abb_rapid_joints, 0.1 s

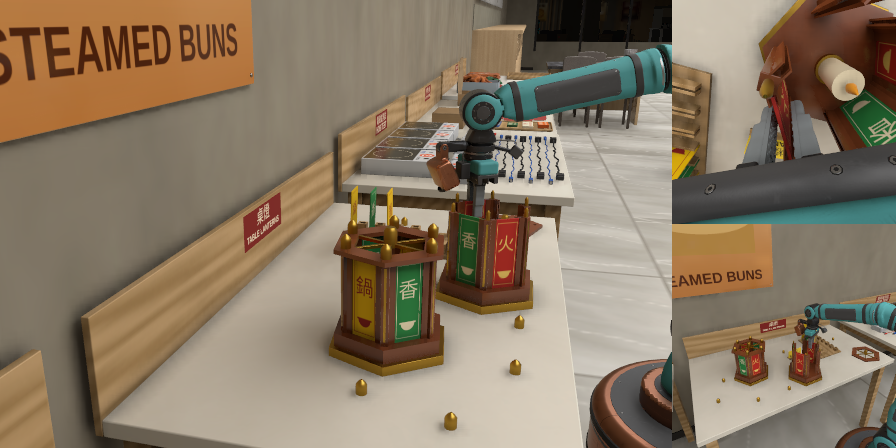R joints -16 -3 106 0 77 -18, 599 150 170, 0 0 -100, -56 83 0, 16. Camera 417 1602 580, 32 -90 -29, -94 -33 0
MoveAbsJ [-15.5,-3.2,106.3,0.1,76.8,-18.3], vmax, fine, tool0;
g_MoveTo 16.0;

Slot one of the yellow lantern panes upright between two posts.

MoveAbsJ [-15.5,-3.2,106.2,0.1,77.0,-18.3], vmax, fine, tool0;
